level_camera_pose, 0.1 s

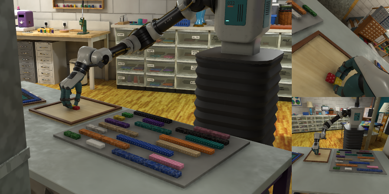R -306 452 1488, -2 100 -1, -64 -2 -76, 18, tips 15 31 124, 24 63 125, 6 63 126, -10 42 57, -22 42 52. Base. Camera 1316, 0 27 96, 100 0 0
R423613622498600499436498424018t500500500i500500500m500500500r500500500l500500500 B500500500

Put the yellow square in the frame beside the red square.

R423613622498600499436498424003t501507498i499497499m500496499
